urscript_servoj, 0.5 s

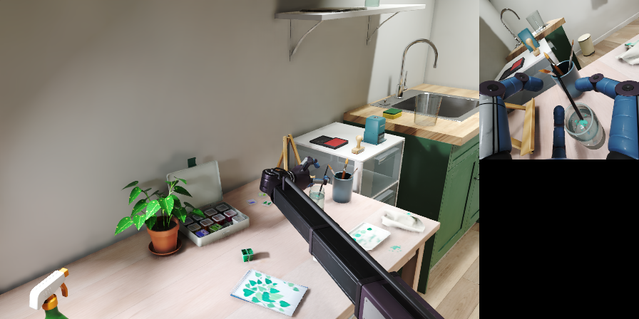R joints 26 212 248 -79 -73 -124, 819 -639 148, -15 -97 -18, -48 23 -85, 50, tips 0 -33 134, 29 17 134, -29 16 134. Torso joints 461. Camera -3 564 803, 67 -64 -38, -70 -72 -2
servoj([0.4602, 0.212, 0.248, -1.3848, -1.2707, -2.1570])
rq_move(165)
set_thumb([0.000, -0.033, 0.134])
set_index([0.029, 0.017, 0.134])
set_middle([-0.029, 0.016, 0.134])
set_torso([0.461])

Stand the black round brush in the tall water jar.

servoj([0.3770, 0.202, 0.238, -1.3870, -1.3533, -2.1416])
set_middle([-0.029, 0.017, 0.134])
